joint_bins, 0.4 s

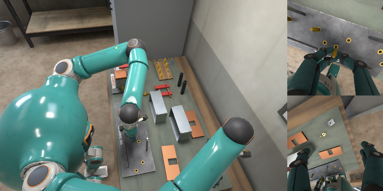R joints 127 56 -75 63 -78 105 -37, 613 -206 198, 0 0 -100, -27 -96 0, 126, tips 0 -75 146, 12 74 147, -12 74 147. L joints 131 36 -82 115 -70 89 35, 336 -8 72, -4 16 -99, 34 -92 -16, 0, tips 0 10 145, 12 -11 147, -12 0 144. Torso joints 388. Base. Camera 350 -397 854, 8 61 -79, 99 -11 1

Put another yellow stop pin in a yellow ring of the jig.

129 128 128 128 128 129 128 255 128 128 128 128 128 128 128 128 128 127 135 125 137 123 116 129 0 128 128 128 128 128 128 128 128 128 127 128 128 128
